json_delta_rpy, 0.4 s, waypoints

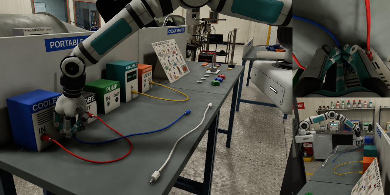R 788 100 44, 21 -10 -97, 97 -8 22, 5, tips 0 -14 145, 12 -7 145, 6 6 142, -8 3 142, -5 -6 140. Base. Camera 404 775 419, 16 -93 -32, -99 -17 0

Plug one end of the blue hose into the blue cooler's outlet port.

{"arm": {"position": {"x": -7.0, "y": 2.9, "z": 1.4}, "rotation": {"roll": 0.1, "pitch": -0.8, "yaw": 0.0}, "grip": 0.15, "thumb": {"thumb_x": 0.0, "thumb_y": 26.7, "thumb_z": -19.9}, "index": {"index_x": -35.2, "index_y": 14.8, "index_z": -33.3}, "middle": {"middle_x": -20.1, "middle_y": -24.7, "middle_z": -28.6}, "ring": {"ring_x": 21.7, "ring_y": -21.6, "ring_z": -27.2}, "little": {"little_x": 24.4, "little_y": 12.7, "little_z": -23.9}}, "base": {"forward": 0.6, "left": -0.1, "turn_left": 0.0}}
